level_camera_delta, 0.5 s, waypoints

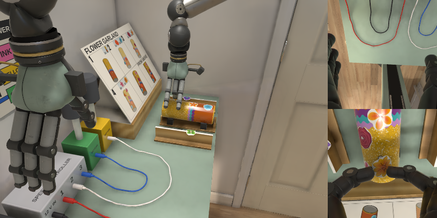R 54 433 814, 1 100 0, -24 1 -97, 15, tips 0 -20 129, 23 98 134, 0 13 130, -23 98 133. L -158 249 294, 0 100 0, 25 0 97, 126, tips 0 76 145, 23 -74 147, 0 -74 147, -23 -74 147. Base. Camera 556, 0 52 85, 100 0 0

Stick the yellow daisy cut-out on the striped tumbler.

R501494500503500500498t500501500i500502498m500499500r500500500 L500500500 B500500500
